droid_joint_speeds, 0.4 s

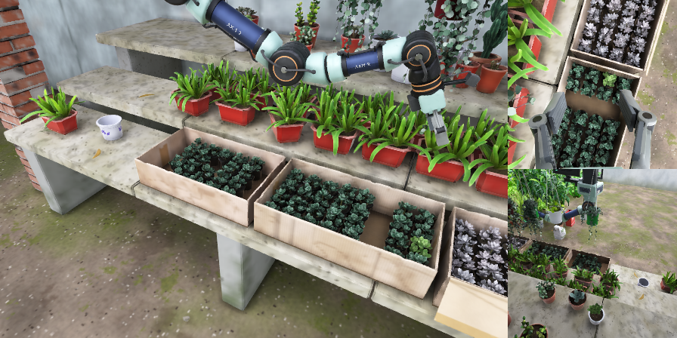R joints -17 53 57 5 -83 170, 672 224 440, 41 22 -89, 46 -89 0, 69. Torso joints 293. Base. Camera 754 -660 860, -50 64 -58, 79 62 0

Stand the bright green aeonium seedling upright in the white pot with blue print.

[0.00, 0.00, 0.01, 0.00, 0.00, 0.00, 0.28, 0.000, 0.022, 0.232, -0.403]
